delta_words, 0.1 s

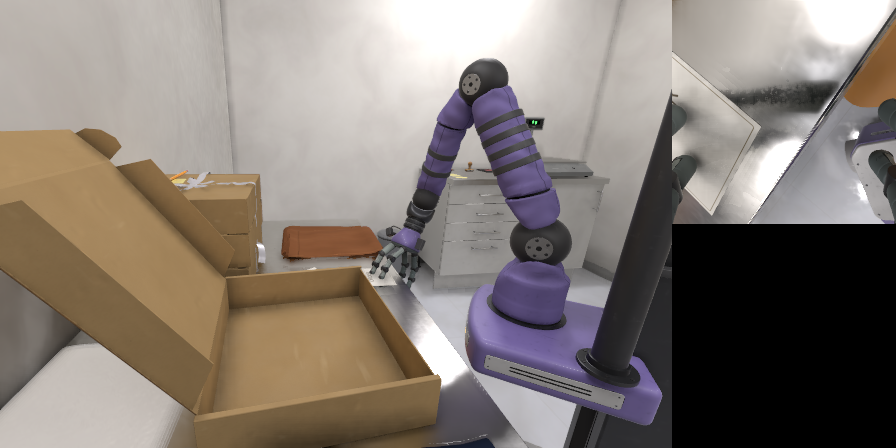R 170 419 833, -38 88 -29, 70 48 53, 118, tips 18 -68 146, 18 66 147, -18 65 147, -18 -68 146. Camera 398, 1 30 95, 100 -2 0

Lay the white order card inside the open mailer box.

R right 15 down 1 away 9 ccw 8 tipright 1 close 3t500504501i500499500m500500500r500504501
